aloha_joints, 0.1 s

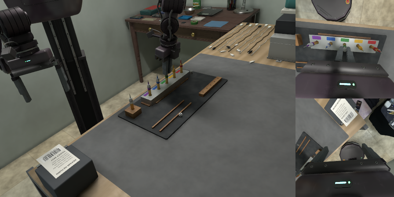R joints 10 -4 -24 113 2 -113 32, 461 -52 220, 16 7 -99, -16 -98 -10, 110. L joints 34 86 -64 111 -68 -6 142, 292 394 95, -14 -8 -99, -51 86 0, 11. Torso joints 837. Base. Camera 1133 91 539, -82 20 -54, 31 94 -13
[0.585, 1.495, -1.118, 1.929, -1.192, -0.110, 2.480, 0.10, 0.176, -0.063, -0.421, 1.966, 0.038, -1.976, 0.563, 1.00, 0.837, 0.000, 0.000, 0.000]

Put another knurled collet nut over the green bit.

[0.565, 1.522, -1.130, 1.982, -1.133, -0.170, 2.503, 0.00, 0.175, -0.062, -0.421, 1.967, 0.038, -1.977, 0.563, 1.00, 0.837, 0.000, 0.000, 0.000]
